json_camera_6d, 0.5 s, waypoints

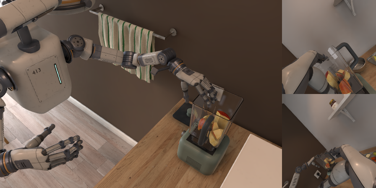R -223 114 626, 58 -50 65, 81 23 -55, 96, tips 15 -12 123, 21 106 124, 4 106 125, -13 107 122, -28 104 102. L 223 28 853, 36 90 26, -56 -1 83, 96, tips 15 12 123, 21 -101 126, 4 -106 125, -12 -107 122, -28 -105 102. Camera 1814, 0 -74 -67
{"right": {"position": [-0.223, 0.114, 0.626], "rotation": [-0.127, -0.836, -0.533, 0.806, 0.226, -0.547], "gripper": 0.096, "thumb": [0.015, -0.012, 0.123], "index": [0.021, 0.106, 0.124], "middle": [0.004, 0.106, 0.125], "ring": [-0.013, 0.107, 0.122], "little": [-0.028, 0.104, 0.102]}, "left": {"position": [0.223, 0.028, 0.853], "rotation": [-0.746, 0.444, -0.497, -0.561, -0.015, 0.828], "gripper": 0.096, "thumb": [0.015, 0.012, 0.123], "index": [0.021, -0.101, 0.126], "middle": [0.004, -0.106, 0.125], "ring": [-0.012, -0.107, 0.122], "little": [-0.028, -0.105, 0.102]}}

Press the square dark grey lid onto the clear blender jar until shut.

{"right": {"position": [-0.223, 0.114, 0.626], "rotation": [-0.127, -0.836, -0.533, 0.806, 0.226, -0.547], "gripper": 0.096, "thumb": [0.015, -0.012, 0.123], "index": [0.021, 0.106, 0.124], "middle": [0.004, 0.106, 0.125], "ring": [-0.013, 0.107, 0.122], "little": [-0.028, 0.104, 0.102]}, "left": {"position": [0.215, -0.010, 0.832], "rotation": [-0.746, 0.444, -0.497, -0.561, -0.015, 0.828], "gripper": 0.096, "thumb": [0.015, 0.012, 0.123], "index": [0.021, -0.105, 0.125], "middle": [0.004, -0.106, 0.125], "ring": [-0.012, -0.107, 0.122], "little": [-0.028, -0.104, 0.102]}}
